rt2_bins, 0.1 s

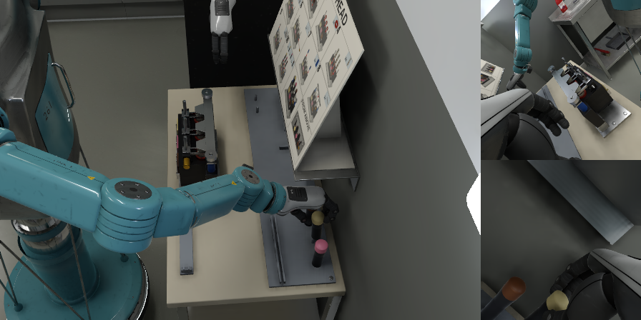R 690 -225 110, 37 0 -93, 93 0 37, 21, tips 15 28 124, 23 63 125, 6 64 125. L 508 226 218, 0 0 -100, 0 100 0, 42, tips 15 -18 124, 24 -75 126, 7 -75 125. Base. Camera 447 -846 1075, 7 64 -77, 100 -9 2

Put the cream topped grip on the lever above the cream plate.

0 119 134 131 128 130 126 240 128 128 128 128 128 128 128 128 128 128 128 128 128 128 128 143 128 128 128 128 128 128 128 128 128 128 128 128
